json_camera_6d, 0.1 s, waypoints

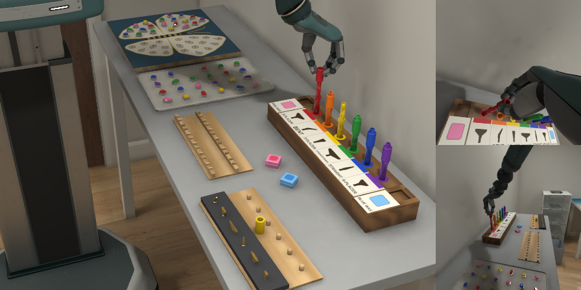R 224 -169 1328, 1 83 56, 100 4 -7, 8, tips 15 35 124, 21 58 125, 4 59 125. Base. Camera 747, -1 -84 -55
{"arm": {"position": [0.224, -0.169, 1.328], "rotation": [0.079, -0.561, 0.824, 0.997, 0.038, -0.070], "gripper": 0.008, "thumb": [0.015, 0.035, 0.124], "index": [0.021, 0.058, 0.125], "middle": [0.004, 0.059, 0.125]}, "base": [0.000, 0.000, 0.000]}

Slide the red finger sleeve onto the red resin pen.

{"arm": {"position": [0.224, -0.165, 1.330], "rotation": [0.080, -0.559, 0.825, 0.997, 0.036, -0.072], "gripper": 0.000, "thumb": [0.015, 0.046, 0.120], "index": [0.021, 0.051, 0.123], "middle": [0.004, 0.055, 0.123]}, "base": [0.000, 0.000, 0.000]}
